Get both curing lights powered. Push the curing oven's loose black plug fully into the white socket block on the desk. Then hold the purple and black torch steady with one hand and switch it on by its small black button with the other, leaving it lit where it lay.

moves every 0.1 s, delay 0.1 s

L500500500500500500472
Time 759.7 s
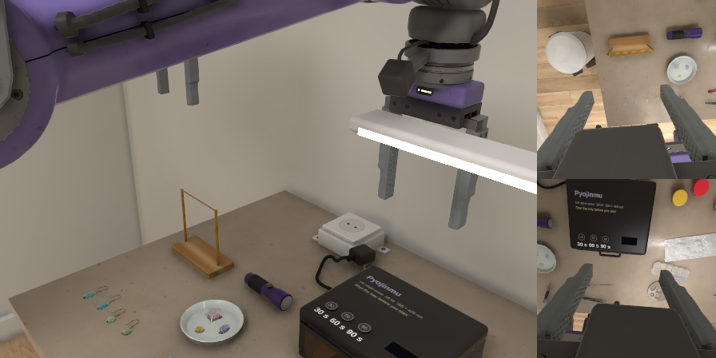C525 R540568374500600500566500425080e456516316 L461559455500600500566500424080e389512383

L507504498501500499500
L518511496503501496500
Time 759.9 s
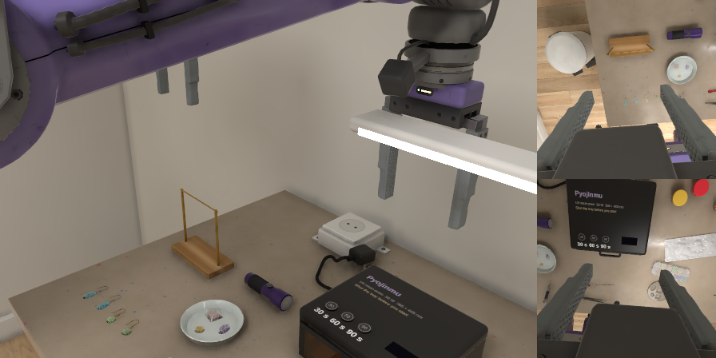C525 R540568374500600500566500425080e456516316 L461559454500600500566500424079e389512383

L530517493504502494500
L539522490505503492500
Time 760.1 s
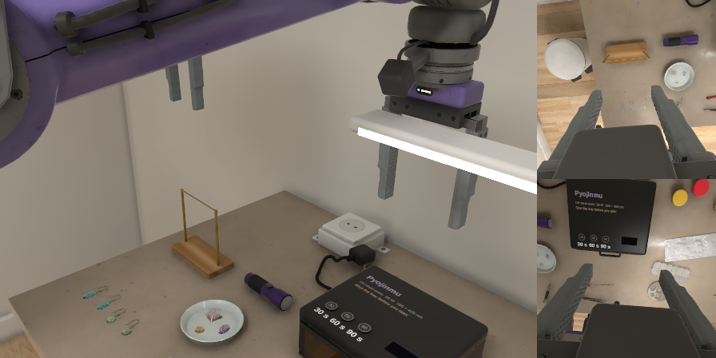C525 R540568374500600500566500425080e456516316 L466562453504600503565500424052e389512382

L543525489507503491500
L544525489507503491500
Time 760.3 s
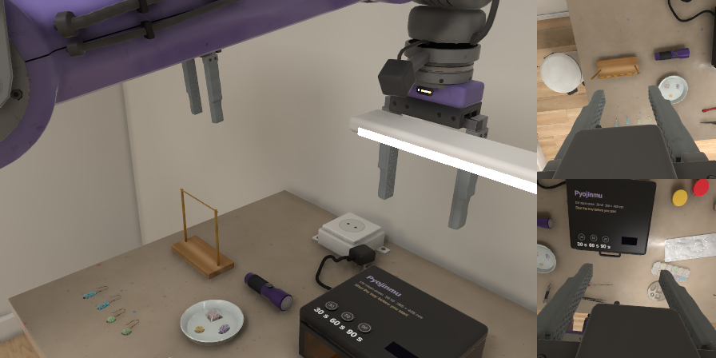C525 R540568374500600500566500425080e456516316 L476567451510599507563499422052e390511381

L544525489506503491500
L544525489506503491500
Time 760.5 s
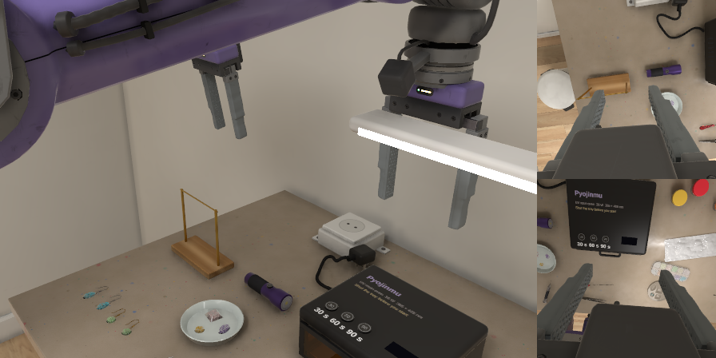C525 R540568374500600500566500425080e456516316 L485573448517598512561499421052e391511380

L544525489507503491500
L544525489507503491500
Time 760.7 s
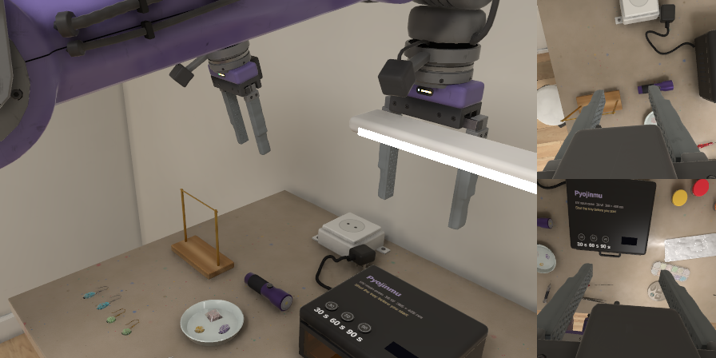C525 R540568374500600500566500425080e456516316 L495578446524596516559499419052e393512379

L543524489506503491500
L543524490506503491500
